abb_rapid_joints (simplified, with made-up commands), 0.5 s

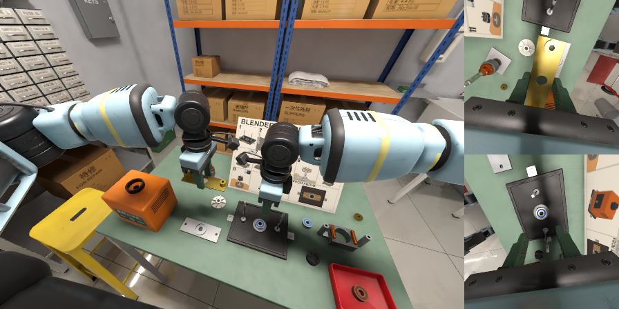R joints 127 17 -104 101 99 -78 -3, 452 -29 954, 0 -1 -100, 99 -10 0, 50. L joints 121 38 -90 108 97 -92 -26, 467 158 999, -1 0 -100, -99 10 1, 40. Torso joints 426. Base. Head 12 40. Camera 187 18 1345, 75 15 -64, 20 -98 0
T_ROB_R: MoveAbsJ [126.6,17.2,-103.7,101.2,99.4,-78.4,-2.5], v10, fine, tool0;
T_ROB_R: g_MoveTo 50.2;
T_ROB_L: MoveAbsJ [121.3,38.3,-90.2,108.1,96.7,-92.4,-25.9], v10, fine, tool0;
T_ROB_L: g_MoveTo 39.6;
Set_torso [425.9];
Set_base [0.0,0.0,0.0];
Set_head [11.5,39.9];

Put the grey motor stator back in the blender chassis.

T_ROB_R: MoveAbsJ [128.5,33.2,-105.3,109.4,98.6,-79.6,-10.4], v300, fine, tool0;
T_ROB_R: g_MoveTo 60.2;
T_ROB_L: MoveAbsJ [119.7,19.3,-91.5,96.6,95.2,-89.8,-18.7], v300, fine, tool0;
T_ROB_L: g_MoveTo 0.0;
Set_torso [425.1];
Set_base [-0.2,-0.2,0.0];
